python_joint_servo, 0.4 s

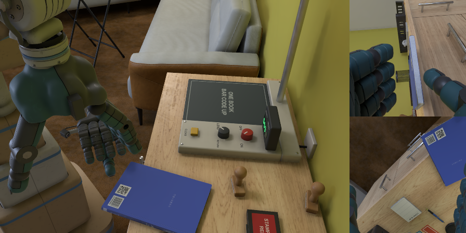R joints 86 -4 38 16 -116 -61, 654 33 288, 0 0 -100, 0 100 0, 156, tips 0 -96 181, 43 93 184, 14 93 184, -14 93 184, -43 93 184. L joints -25 -5 105 -81 29 72, 466 163 27, 94 -34 -6, -3 7 -100, 44, tips 0 38 180, 43 -31 183, 14 -31 183, -14 -31 183, -43 -31 183. Torso joints 519. Camera 1063 -74 681, -61 48 -63, 62 78 0
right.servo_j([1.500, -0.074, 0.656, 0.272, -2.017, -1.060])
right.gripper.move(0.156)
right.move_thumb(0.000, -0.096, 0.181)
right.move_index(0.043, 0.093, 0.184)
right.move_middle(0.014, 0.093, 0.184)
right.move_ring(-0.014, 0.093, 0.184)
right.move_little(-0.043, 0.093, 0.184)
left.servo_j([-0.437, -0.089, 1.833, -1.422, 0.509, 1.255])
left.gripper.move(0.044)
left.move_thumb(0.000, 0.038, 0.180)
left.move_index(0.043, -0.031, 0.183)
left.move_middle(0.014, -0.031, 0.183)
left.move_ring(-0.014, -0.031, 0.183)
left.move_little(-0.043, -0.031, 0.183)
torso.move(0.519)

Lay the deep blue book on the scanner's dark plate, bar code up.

right.servo_j([1.498, -0.075, 0.660, 0.271, -2.019, -1.060])
left.servo_j([-0.419, -0.104, 1.784, -1.309, 0.375, 1.180])
left.gripper.move(0.040)
left.move_thumb(0.000, 0.035, 0.180)
left.move_index(0.043, -0.033, 0.184)
left.move_middle(0.014, -0.033, 0.184)
left.move_ring(-0.014, -0.033, 0.184)
left.move_little(-0.043, -0.033, 0.184)
